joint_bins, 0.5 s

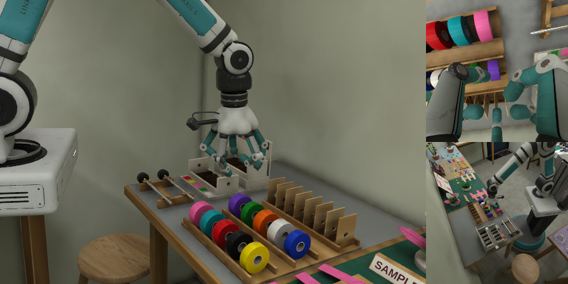R joints -8 15 118 2 42 -39, 531 69 125, 8 3 -100, 70 71 8, 59, tips 0 -30 144, 25 -8 109, 16 22 109, -32 44 147, -26 -9 108. Torso joints 631. Base. Camera 300 -808 448, 19 94 -28, 98 -18 4

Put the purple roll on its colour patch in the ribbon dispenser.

128 127 128 128 129 128 94 128 128 128 128 128 128 128 128 128 128 128 128 128 128 128 103 128 128 128
